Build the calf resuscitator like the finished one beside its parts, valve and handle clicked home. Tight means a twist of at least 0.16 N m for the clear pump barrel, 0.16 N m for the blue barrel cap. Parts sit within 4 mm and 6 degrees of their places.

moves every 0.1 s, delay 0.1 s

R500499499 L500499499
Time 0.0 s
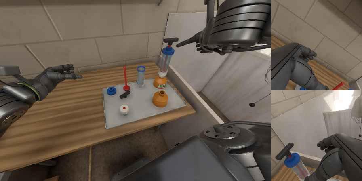C547 R551535340467556576593505537081t513490603i518589604m503590605r489590602l476588586e601503252 L441553322571525565568496427081t513510603i518411604m503411605r489410602l476412586e381585233

R500498499 L500498499
R500494499e500494500 L500494499e500495500
R501488499e500489500 L501488499e500489500
R501482498e500481500 L501482498e500482500
R501476498e500476500 L501476498e500477500
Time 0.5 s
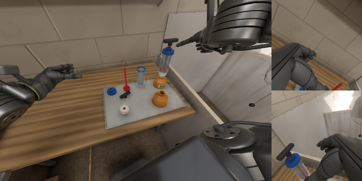C547 R551535340467556576593505537081t513490603i518589604m503590605r489590602l476588586e601502252 L441553322572525565568496427081t513510603i518411604m503411605r489410602l476412586e381584233

R500470498e500473500 L500470498e500472501
R500466499e499472500 L500466499e500470503
R500468499e499472500 L500468499e500471502
R500471499e499472500 L500471499e500472501
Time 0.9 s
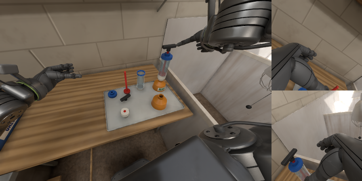C547 R551534340467556576593505537081t513490603i518589604m503590605r489590602l476588586e601501252 L441552322572525565568496427081t513510603i518411604m503411605r489410602l476412586e381583234

R500472499e500473500 L500472499e500473500
R500474499e500473501 L500473499e500474500
R500473499e500473501 L500473499e500474500
R500473498e500473500 L500472499e500473500
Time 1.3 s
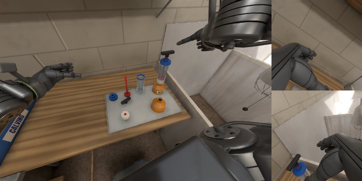C547 R550534340467556576593505537081t513490603i518589604m503590605r489590602l476588586e601503252 L441552322572525565568496427081t513510603i518411604m503411605r489410602l476412586e381584234

R501473498e500473500 L500473499e500473500
R501472498e500473500 L500472499e500473500
R501472499e500473501 L501472498e500473500
R500472499e500473501 L501472498e500473500
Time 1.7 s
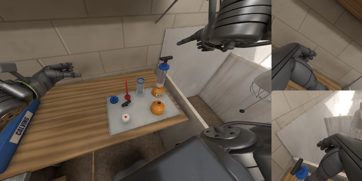C547 R551534340467556576593505537081t513490603i518589604m503590605r489590602l476588586e601501251 L441552322571525565568496427081t513510603i518411604m503411605r489410602l476412586e381583234

R500474499e500473501 L500474499e500474499
R500473499e500473501 L500473499e500474500
R500474498e500473501 L500474499e500474500
R500473498e500473500 L500473498e500474500
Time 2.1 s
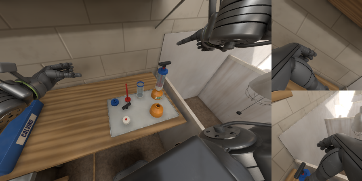C547 R551534340467556576593505537081t513490603i518589604m503590605r489590602l476588586e601503252 L441552322572525565568496427081t513510603i518411604m503411605r489410602l476412586e381584234

R500473498e500473500 L500473498e500474500
R500473499e500473500 L500473499e500473500
R500474499e500473501 L501474499e500474500
R501477499e500473502 L501477499e500476498
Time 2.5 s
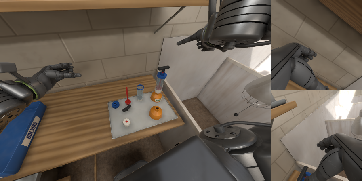C547 R550534340467556576593505537081t513490603i518589604m503590605r489590602l476588586e601503252 L441552322571525565568496427081t513510603i518411604m503411605r489410602l476412586e381584234

R501482499e500476502 L500482499e501480496
R501489498e500484502 L500489498e500487497
hold
hold
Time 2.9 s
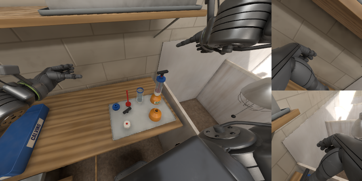C547 R551536340467556576593505537081t513490603i518589604m503590605r489590602l476588586e601503252 L441554322571525565568496427081t513510603i518411604m503411605r489410602l476412586e381585233

R500498499
hold
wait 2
B500499498
B499493489
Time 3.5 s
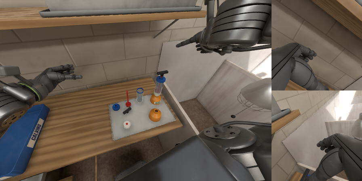C547 R551535340467556576593505537081t513490603i518589604m503590605r489590602l476588586e601503252 L441554322571525565568496427081t513510603i518411604m503411605r489410602l476412586e381585233

B498482474
B496470457
B495461443
B493455435
